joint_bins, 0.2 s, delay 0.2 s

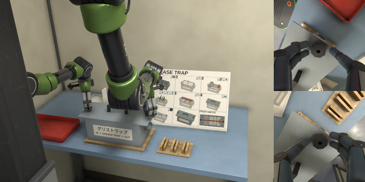R joints -4 16 71 26 -59 133, 606 -147 161, -3 -3 -100, -73 -68 5, 45, tips 0 -32 145, 12 30 146, -12 30 147. L joints -10 15 73 -26 -60 -133, 604 170 162, -4 -2 -100, 87 49 -5, 45, tips 0 32 146, 12 -30 146, -12 -30 147. Torso joints 831. Base. Camera -533 -536 831, 85 33 -42, 33 -94 -6

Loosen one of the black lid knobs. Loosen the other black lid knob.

128 129 126 130 127 124 44 128 130 128 128 126 128 128 126 128 128 128 128 127 127 130 50 128 126 127 128 129 127 128 129 127 128 128 128 128
